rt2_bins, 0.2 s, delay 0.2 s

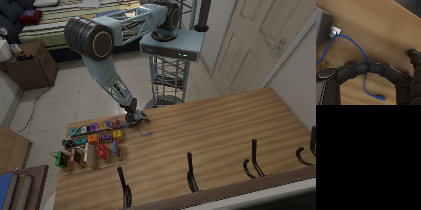R 450 -109 17, -1 1 -100, -79 61 1, 0, tips 0 -10 157, 30 95 176, 0 6 159, -30 98 175. Camera 904 253 1016, -54 -21 -81, -31 95 -4

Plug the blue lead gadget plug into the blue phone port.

0 128 128 129 128 128 128 250 128 109 138 128 141 120 128 156 142 128 139 121
